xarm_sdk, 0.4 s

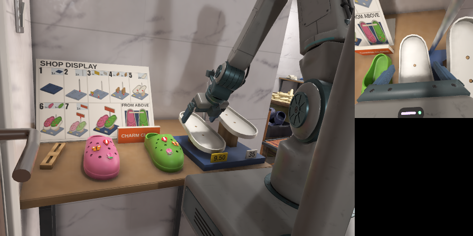R 528 19 920, 62 5 -78, 8 -100 0, 105. Camera -249 419 1159, 89 -36 -27, -35 -93 11
arm.set_servo_cartesian([528.0, 19.4, 920.1, 179.9, -38.7, 4.9])
arm.set_gripper_position(810)

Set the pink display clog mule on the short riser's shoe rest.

arm.set_servo_cartesian([504.5, 76.4, 946.1, 179.9, -38.7, 4.8])
arm.set_gripper_position(781)
